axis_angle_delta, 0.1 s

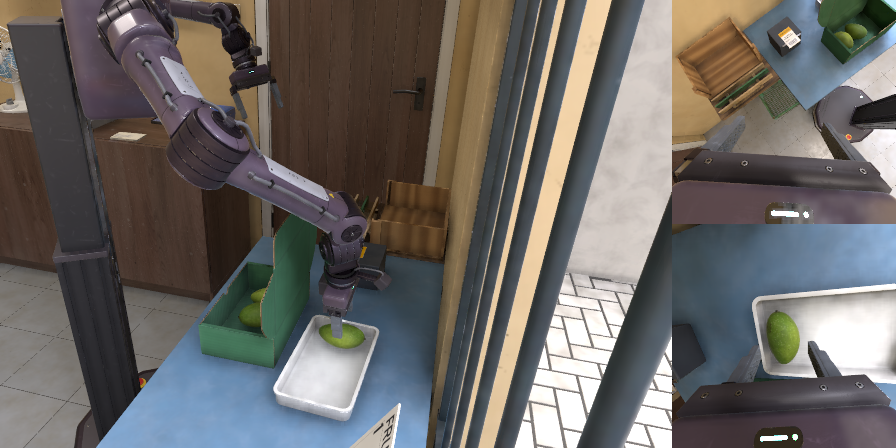R 414 -376 86, 12 16 -98, -57 -80 -20, 67. L 382 287 369, 26 -43 -86, -95 -29 -14, 110. Base. Camera 95 -1191 767, 30 84 -46, 95 -32 4

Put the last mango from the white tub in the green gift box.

right position: -0.2 0.2 -2.9; rotation: -0.26 0.77 0.58 0.9
left position: 0.0 0.0 0.0
base: 0.0 0.0 0.0
